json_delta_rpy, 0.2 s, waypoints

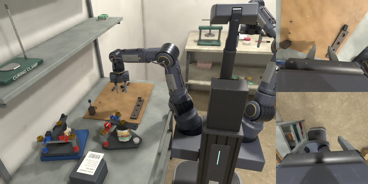R 418 -153 311, 0 0 -100, 0 -100 0, 110. L 69 562 132, -1 0 -100, 34 -94 0, 40. Base. Camera -953 124 799, 81 26 -53, 27 -96 -7

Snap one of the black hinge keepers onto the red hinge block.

{"left": {"position": {"x": 56.8, "y": 21.5, "z": -10.2}, "rotation": {"roll": 0.2, "pitch": -0.4, "yaw": 14.0}}}
